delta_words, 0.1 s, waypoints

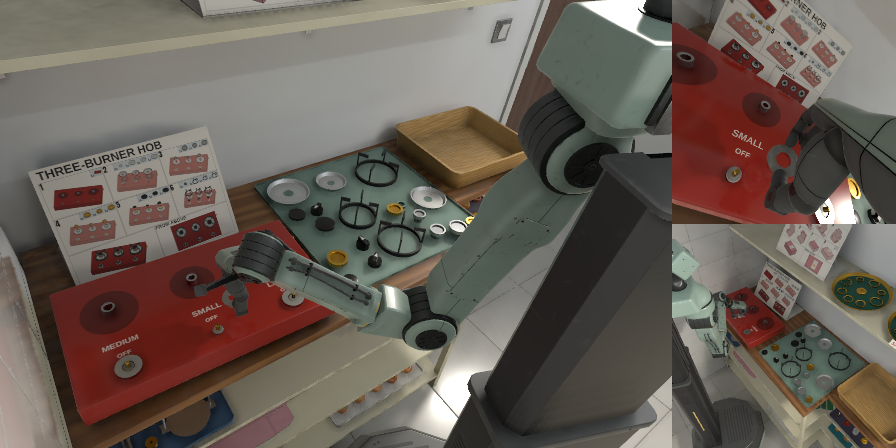R -146 783 652, 0 100 0, -41 0 91, 24, tips 22 26 129, 22 85 131, 8 54 76, -14 52 67. Base. Camera 909, 6 65 76, 100 -9 0

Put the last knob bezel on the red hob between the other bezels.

R left 23 up 7 near 42 tipaway 0 close 15t500506498i501493498m500500500r500500500 B500500501
